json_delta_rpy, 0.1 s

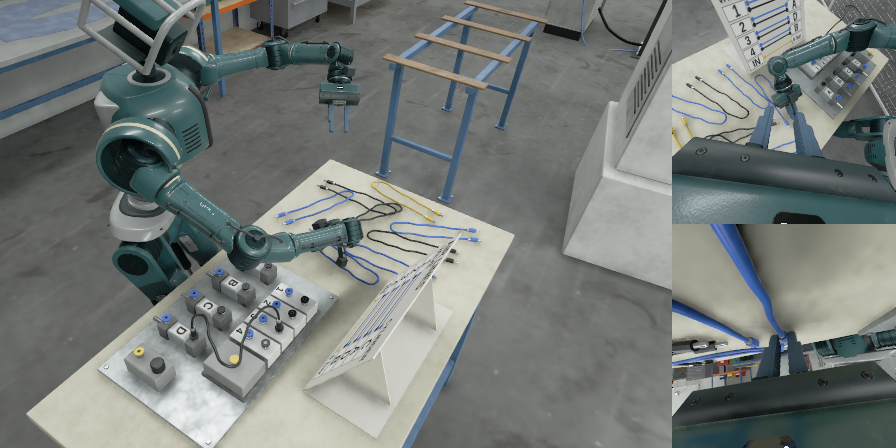R 428 -65 17, -57 51 -64, -66 -75 -2, 11. L 505 57 326, 3 -73 -68, -100 -5 1, 29. Base. Camera 452 -1152 1038, 4 75 -66, 100 0 6

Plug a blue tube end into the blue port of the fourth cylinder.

{"right": {"position": {"x": 0.3, "y": -0.4, "z": 7.9}, "grip": 0.00}, "left": {"position": {"x": 0.3, "y": -0.4, "z": -0.5}, "grip": 0.32}}
